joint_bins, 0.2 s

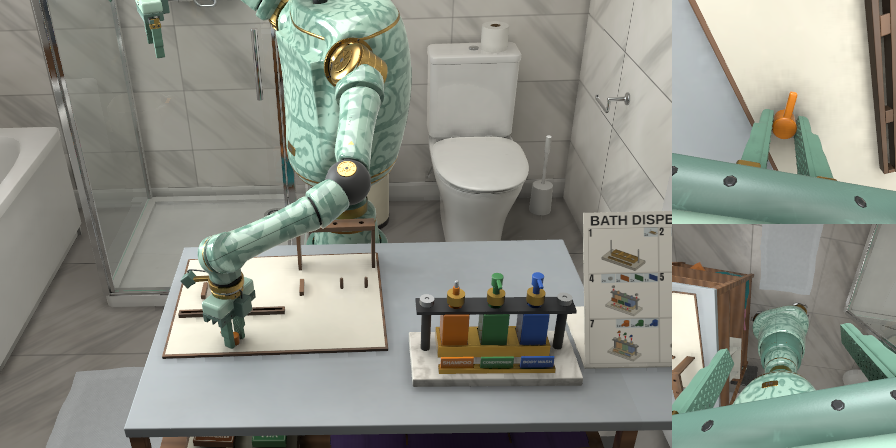R joints 133 27 -103 90 -96 118 -159, 443 -119 438, 0 0 -100, 0 -100 0, 110. L joints 46 58 -47 63 -138 94 -83, 460 538 22, -1 0 -100, -79 -61 1, 23. Torso joints 385. Base. Camera 668 1741 1032, -29 -80 -53, -93 36 -3

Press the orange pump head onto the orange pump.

128 128 128 128 128 128 128 255 128 128 128 128 128 128 128 29 128 128 128 128
